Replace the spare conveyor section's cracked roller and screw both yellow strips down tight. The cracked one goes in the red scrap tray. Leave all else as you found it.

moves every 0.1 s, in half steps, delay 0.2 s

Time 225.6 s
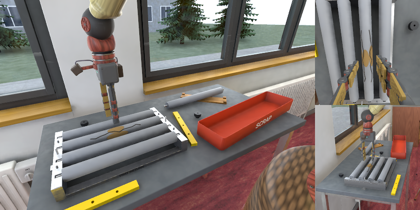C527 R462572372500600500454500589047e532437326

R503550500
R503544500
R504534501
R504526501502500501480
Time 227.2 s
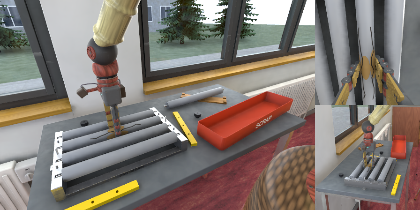C527 R462588372500600500454500589035e526445330

R504442501
R507434500
R519434504
R542444510
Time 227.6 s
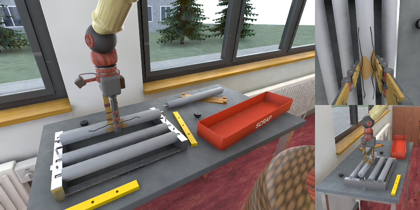C527 R463577372500600500454499589035e530439327

R576464517
R604482522498498499500
R621494527
R627496528501498498500
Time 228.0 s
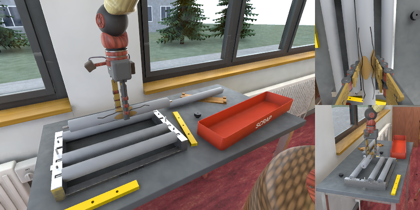C527 R477569375499600500454500589035e541432325

R630498528501496498500
R630496528501496498500
R631496529500496497500
R631498529500496497500
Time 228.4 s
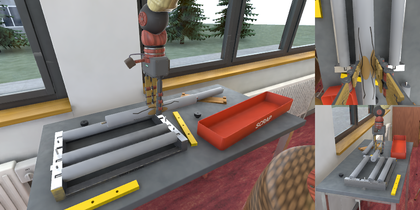C527 R501569381499600500452499588035e552428325

R630498531502496497500
R630496531502496497500
R630496528500494497500
R630496528
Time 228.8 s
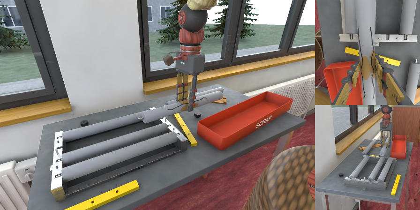C527 R529569387499600500449499586035e565424324

R631498526502496497500
R631498529502496497500
R630496528
R627498528500498497500
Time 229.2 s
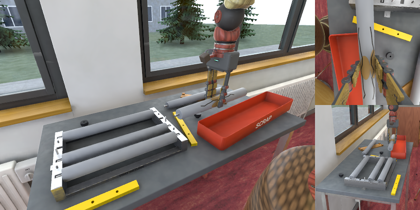C527 R560569394498600500446499584035e579423325

R616502526501498496500
R603508521
R572510516
R543512508501498498500
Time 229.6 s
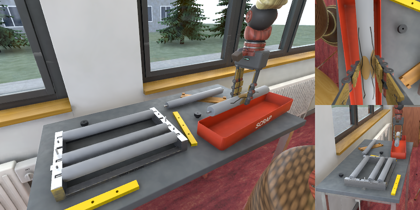C527 R585571399499600500445500583035e587424329

R518508503
R504500501501500498500
hold
hold
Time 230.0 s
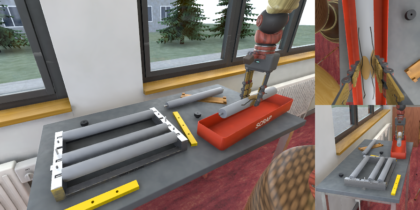C527 R591573401500600500444500583035e589425331

hold
hold
R498496496
hold
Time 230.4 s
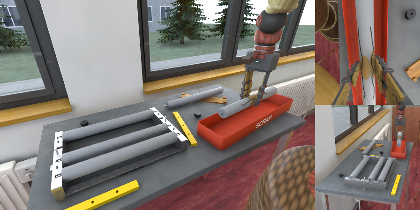C527 R591573401500600500444500583035e589425331

hold
hold
R498506499
R498518499
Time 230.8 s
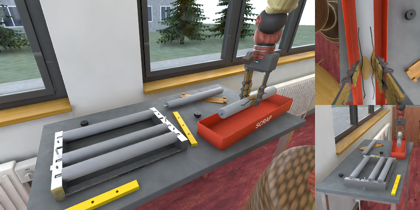C527 R591573401500600500444500583035e589425331

R498538499
R498554499
R500558497
R500550497
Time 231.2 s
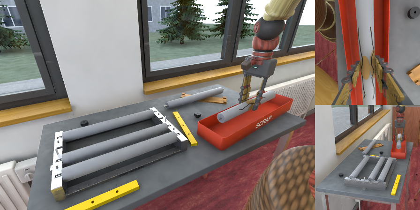C527 R590580401500600500445500583035e589427335

R501540496
R500528497
R500518497
R500510497
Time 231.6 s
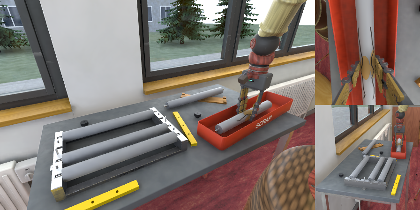C527 R591591401500600500445500583035e589434343

hold
R500502497500500500515
hold
hold
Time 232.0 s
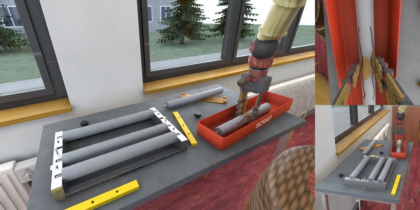C527 R590593401500600500444500583035e589435345

hold
hold
hold
R501496496
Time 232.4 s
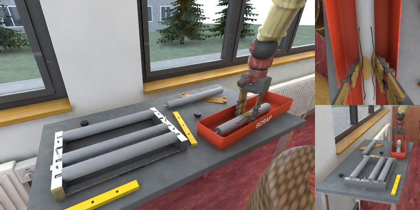C527 R590594401500600500445500583042e589436345

hold
hold
hold
R501486498
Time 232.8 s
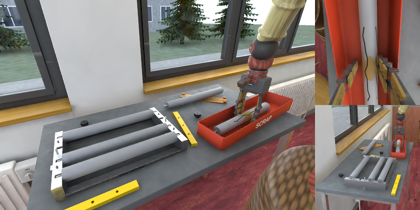C527 R590594401500600500445500583051e589436345

R501470498
R500446497
R500426497500500500497
R496416502
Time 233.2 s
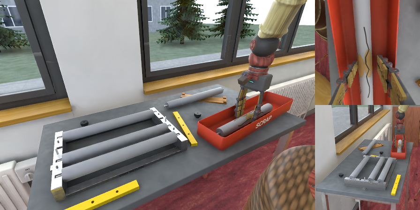C527 R591588401500600500445500583051e589432341

R488418511
R469436534500502500500
R451458559500504500500
R435482579498506499500
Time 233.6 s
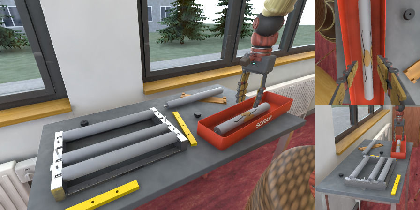C527 R589573403500600500445499583049e588426333

R425494592500506500500
R420496596502508501500
R421494594500510503500
R420494593502510501500
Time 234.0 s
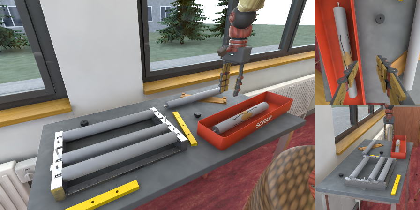C527 R572570424501600500449501586048e581431346

R423498592502508501500
R430508582502506501500
R440518571503506502500
R458520549
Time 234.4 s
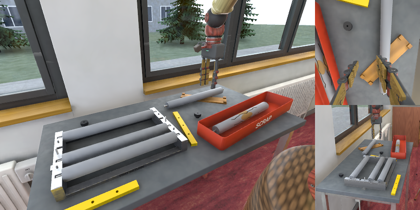C527 R557570442501600499454501589048e575439357

R478516528
R490506510
hold
hold
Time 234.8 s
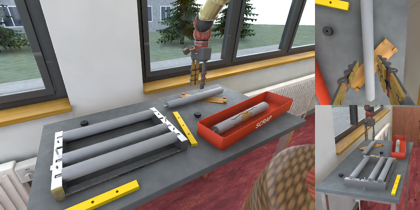C527 R549575452500600499456501590048e570447366

hold
R496508499501500498500
R493518500
R494534498502500497500
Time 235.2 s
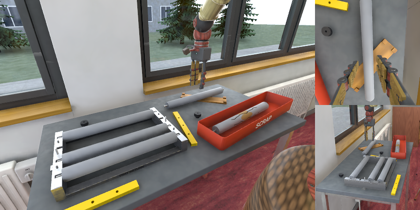C527 R549575453500600500456500590048e569448366

R500546497502500497500
R502548497
R501544498501500498500
R500534497
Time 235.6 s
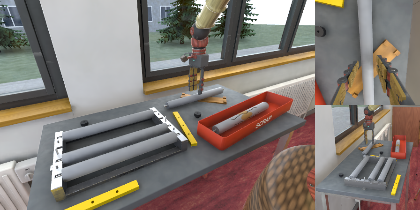C527 R548584453502600501456500590048e568452369

R501526496501500498479
R501516496
R500508497
hold
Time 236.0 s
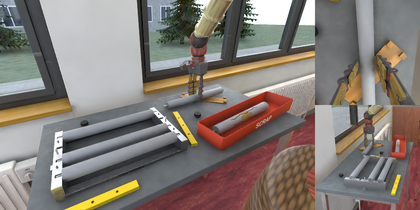C527 R548592453503600501456501590048e566457372

hold
hold
hold
hold
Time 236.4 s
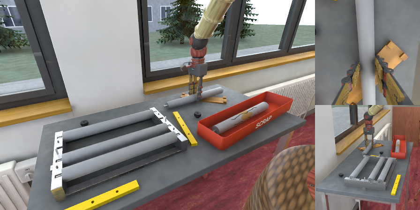C527 R548593453503600501456500590035e566457372

hold
hold
hold
hold
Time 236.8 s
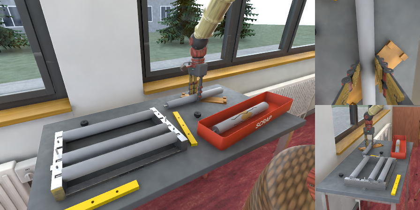C527 R548593453503600501456500590035e566457372

hold
R501488496
R501480496
R500462497500500503500
R500448497499500504500
R500430497499500504500
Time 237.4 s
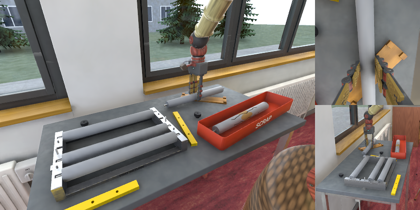C527 R548591452503600501456500590035e567456371

R498420496498500503500
R489424488
R477438474
R452460454
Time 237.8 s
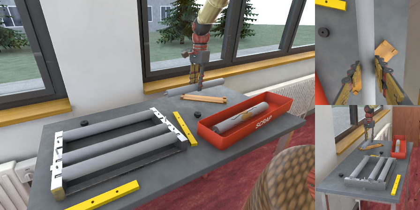C527 R548576452500600501456499590035e569449367

R430478436
R417492420
R409494414499500502500
R409496411
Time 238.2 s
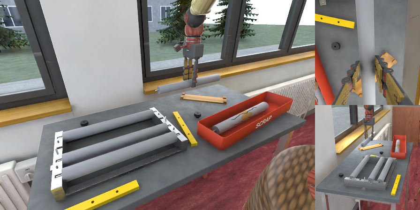C527 R536569441501600501456500590035e565442359

R409496411
R409496411499498502500
R409496411
R409496411
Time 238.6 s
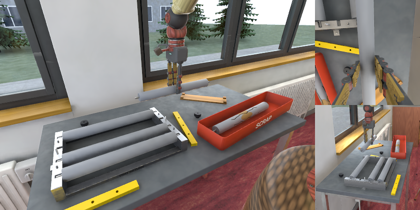C527 R516569423501600501456500590035e557437349

R407496413
R407498413
R407496413499498502500
R410496412
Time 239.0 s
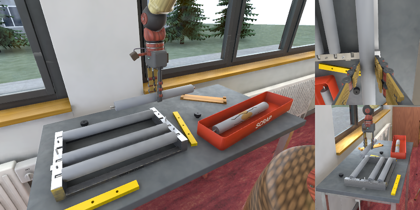C527 R496569404501600501456500590035e549435339

R410496412
R412496416
R418498422
R435508439
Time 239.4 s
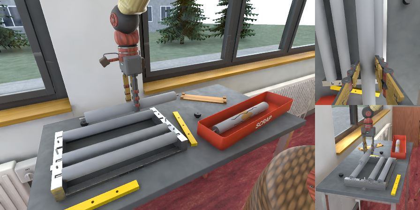C527 R475569385501600501455500589035e540435331

R455522456
R477536477
R491544491
R498536499
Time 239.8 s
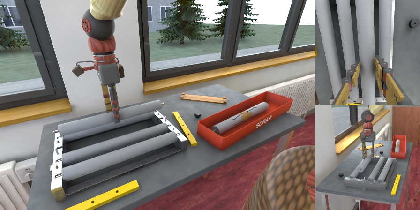C527 R462573372501600501455500589035e532437326

R503520500
R503506500
hold
hold
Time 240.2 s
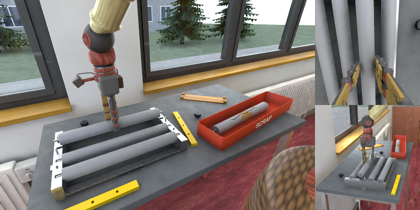C527 R462580372500600500455500589035e528441328

hold
hold
R506496502
R507496505
hold
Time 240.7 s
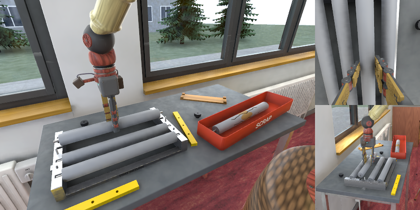C527 R462581372500600500455500589035e528442328

hold
hold
R504498498499498502500
R504502498
R503508500
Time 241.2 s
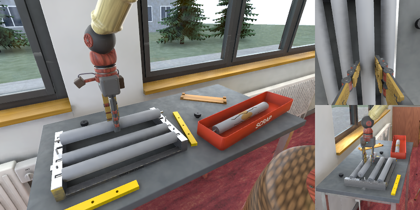C527 R462581373500600500455500589035e528442328

R502510501
R503512500
R503510500
R503510500
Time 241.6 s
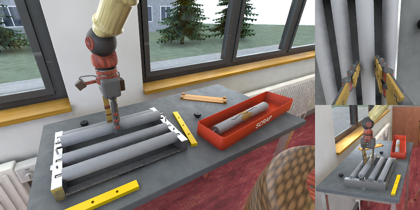C527 R462583372500600500454500589035e527443329

R503510500
R504512498
R503512500
R503508500
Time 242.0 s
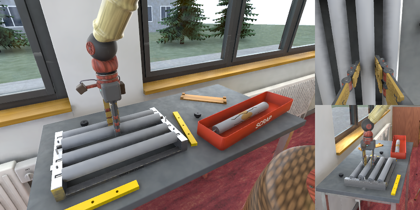C527 R462586372500600500454500589035e526444330

R503504500
hold
hold
R503498500500500500511
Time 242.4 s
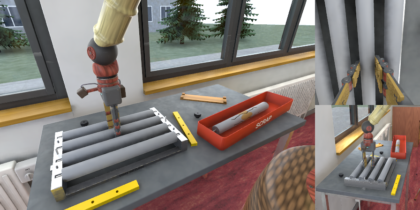C527 R462589372500600500454500589035e525446330

R503496500
hold
hold
hold
hold
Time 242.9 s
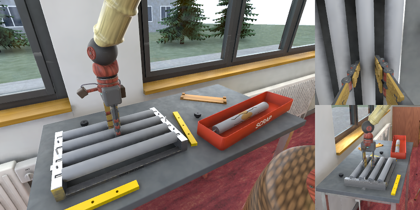C527 R462589372500600500454500589037e525446330

hold
hold
R502484501
R503470500500500500488
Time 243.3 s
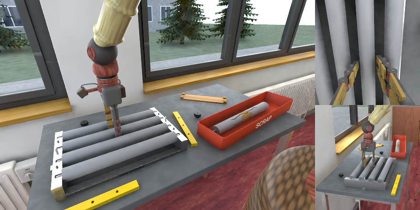C527 R462589372500600500454500589046e525446330

R503446500
R505430493
R505426476
R503438453
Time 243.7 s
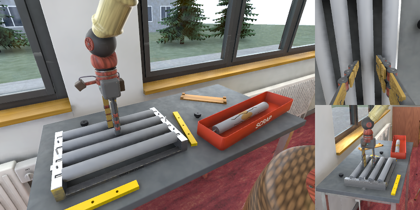C527 R462581372500600500454500589046e528443328

R499460421
R498482396
R499494380
R500496375
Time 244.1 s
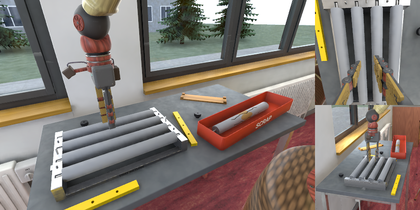C527 R462570356500600501454499589034e534433317

R501500374
R502508376
R501524388
R501536405
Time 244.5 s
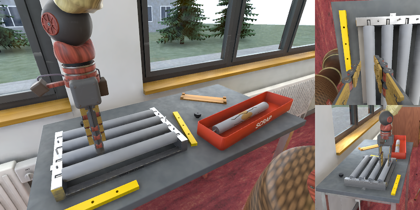C527 R461571329500600501454499589034e535430305

R500534434
R502522460
R501508481
R503500495
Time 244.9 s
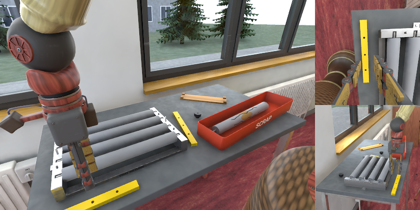C527 R461577314501600501454499589034e533432300

hold
hold
R503506500
R503518500499502502500
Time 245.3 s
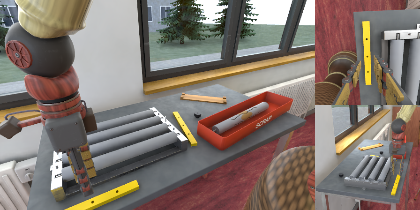C527 R461578313500600500454500589034e532432299

R502534501
R502546501
R503548500
R503542500
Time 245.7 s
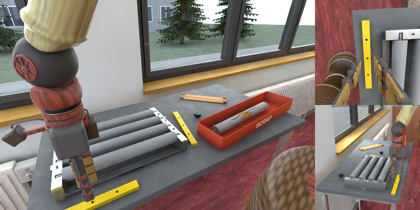C527 R461586313500600500455500589034e528436300

R503534500
R503526500500500500478
R503516500
R503506500
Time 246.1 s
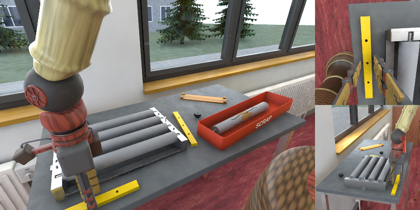C527 R461594313500600500455500589034e523441301

R503500500
R503498500
hold
hold
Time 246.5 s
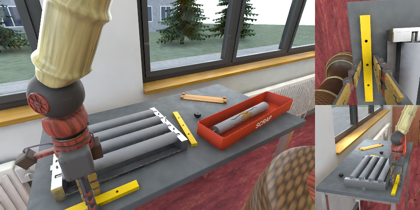C527 R461595313500600500455500589025e522441301

hold
hold
R503484500
R503470500
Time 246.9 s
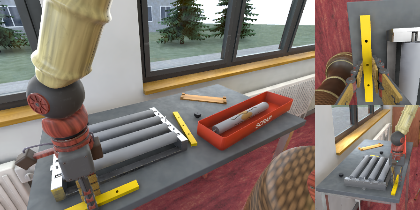C527 R461596313500600500455500589021e522441301

R503444500
R503424500
R502410501
R500412503500494500500
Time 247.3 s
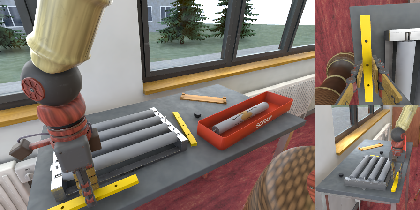C527 R461588313500600500455500589021e526438300

R484428516500476500500
R468452531501454498500
R440476553501426498500
R422492569500406500500
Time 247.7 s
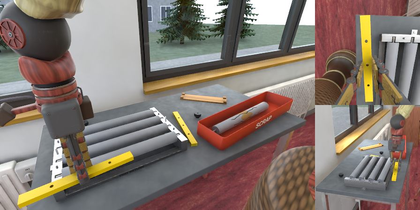C527 R458571315499600500444500583021e534430299

R410496579500398500500
R409496580502396501500
R417494576503396502500
R428496567502400504500
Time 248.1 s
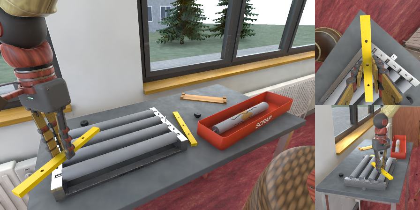C527 R440570330501600499404501527021e524437306

R445508550502420504500
R465520532502444501500
R484522516502468501500
R497516505
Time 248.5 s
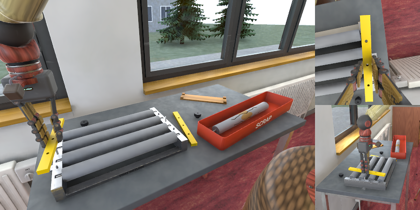C527 R425572343501600499407500463021e512447314

R504506498
R504500498
R503496500
hold
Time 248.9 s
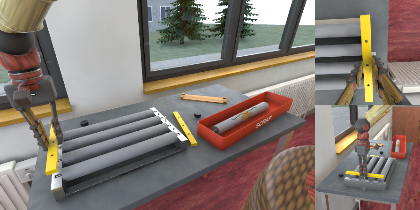C527 R424575344500600500411500454021e510450315

hold
R503500500
R503504500
R503508500
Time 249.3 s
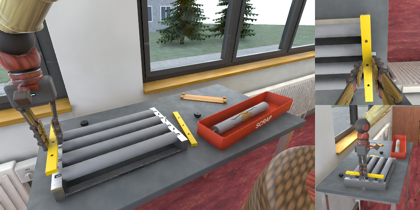C527 R424576344500600500411500454021e509450315

R503510500
R503512500
R503514500
R503514500
